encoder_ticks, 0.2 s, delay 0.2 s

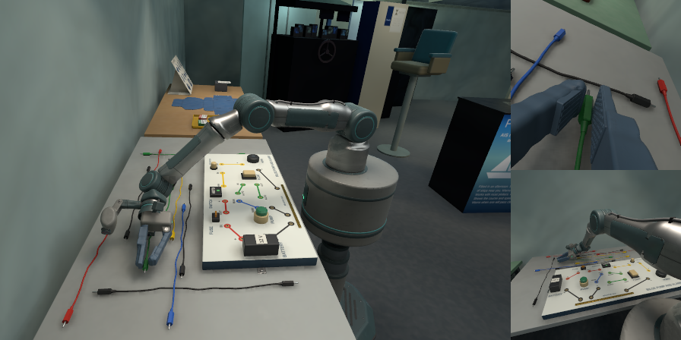R joints -35 77 54 82 63 46, 544 629 37, -29 87 -39, 92 36 12, 12. Torso joints 192. Base. Camera 164 1193 629, 17 -88 -44, -97 -22 7
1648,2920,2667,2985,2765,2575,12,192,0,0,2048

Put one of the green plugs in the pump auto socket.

1643,2686,2921,2826,2650,2630,9,192,0,0,2048
